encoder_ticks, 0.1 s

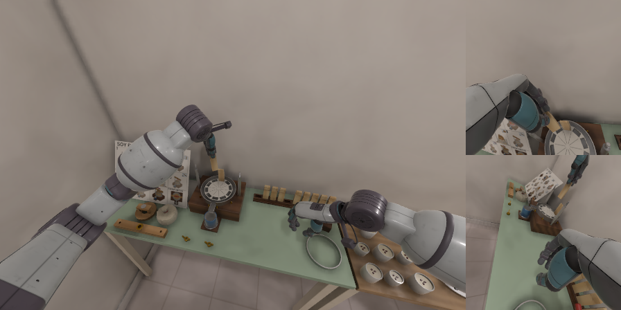R joints 49 69 -57 126 63 -48 1, 506 -213 132, 0 0 -100, 62 79 0, 19, tips 21 38 153, 34 78 155, 9 77 155. L joints 59 35 -38 114 26 -99 67, 724 162 299, 9 -14 -99, -93 -38 -3, 2, tips 22 -46 153, 33 -70 154, 10 -69 155. Torso joints 535. Base. Head 6 38. Camera 157 9 744, 78 8 -62, 11 -99 0
2607,2831,1397,3482,2765,1505,2063,19,21,38,153,34,78,155,9,77,155,2724,2444,1611,3343,2344,919,2808,2,22,-46,153,33,-70,154,10,-69,155,535,0,0,2048,2117,2483

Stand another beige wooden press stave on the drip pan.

2606,2831,1397,3483,2765,1506,2064,19,22,38,153,33,79,155,9,77,155,2711,2434,1588,3312,2284,907,2866,0,24,-66,146,32,-60,150,8,-58,149,535,0,0,2048,2117,2483
